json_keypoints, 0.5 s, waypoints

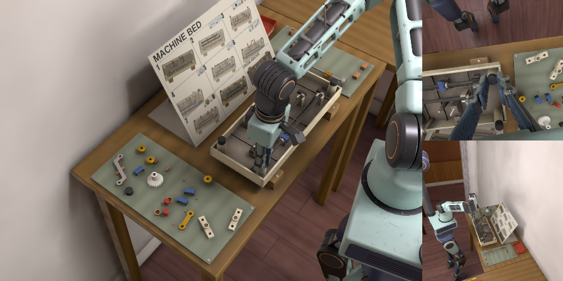R 327 -20 104, 1 0 -100, 12 99 0, 19. Base. Camera 160 663 1093, 25 -56 -79, -92 -40 -1
{"arm": {"points": [325.3, -19.9, 223.7, 324.2, -39.5, 103.7, 328.8, -0.6, 103.7]}, "base": [0.0, 0.0, 0.000]}

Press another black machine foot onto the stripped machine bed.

{"arm": {"points": [326.2, -20.0, 207.7, 325.3, -30.2, 87.7, 327.7, -9.9, 87.7]}, "base": [-0.1, 0.0, 0.000]}
